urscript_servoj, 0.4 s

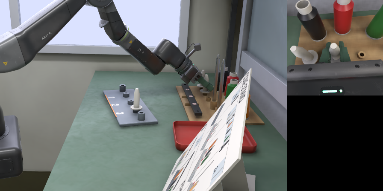R joints -14 67 63 -83 25 -77, 874 98 43, 75 -24 -62, -31 -95 0, 18. Torso joints 484. Base. Camera 171 -1023 460, 34 88 -33, 94 -35 3
servoj([-0.2428, 1.1667, 1.0927, -1.4485, 0.4338, -1.3392])
rq_move(213)
set_torso([0.484])
set_base([0.000, 0.000, 0.0000])

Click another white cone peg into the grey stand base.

servoj([-0.2604, 1.0672, 1.2047, -1.4675, 0.4459, -1.3058])
rq_move(255)
set_base([0.000, 0.000, -0.0005])
